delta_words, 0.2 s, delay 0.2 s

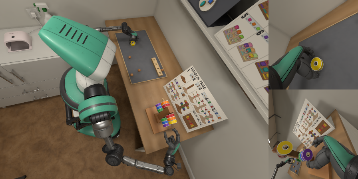R 351 856 106, -32 -4 95, 93 20 32, 61, tips 15 9 124, 23 85 125, 6 85 125, -10 40 66, -22 39 59. L 108 942 971, 0 100 0, -79 0 -61, 60, tips 15 -9 124, 24 -84 125, 7 -84 125, -10 -40 66, -21 -39 59. Base. Camera 1783, 12 90 43, 99 -13 0

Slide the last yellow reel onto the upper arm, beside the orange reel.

R right 0 open 1t500500500i500500500m500500500r500500500l500500500 L down 12 tipaway 0 close 15t500493500i500509500m500509500r500500500l500500500 B500500500
